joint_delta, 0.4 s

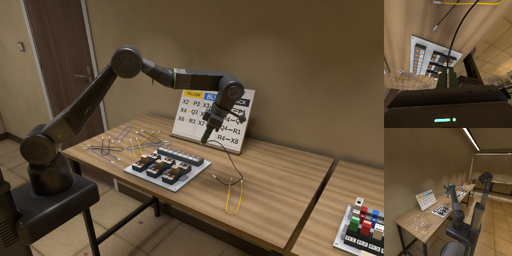R joints 45 58 40 8 108 17, 455 -441 194, -22 40 -89, -87 -49 0, 5. Torso joints 473. Base. Camera -372 -1022 677, 73 56 -39, 59 -80 -5

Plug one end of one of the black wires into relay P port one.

R469416578406414271495 B500500500
